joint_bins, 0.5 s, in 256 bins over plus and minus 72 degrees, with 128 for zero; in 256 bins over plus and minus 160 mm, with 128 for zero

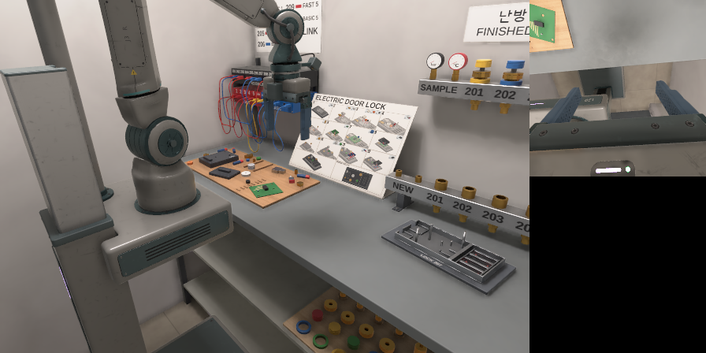R joints -8 -9 -40 129 -7 58 -28, 308 -183 295, 0 0 -100, 0 -100 0, 110. Torso joints 542. Base. Camera -220 -750 511, 57 72 -40, 77 -64 -5

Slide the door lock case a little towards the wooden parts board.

130 147 116 118 143 123 85 85 128 128 128 128
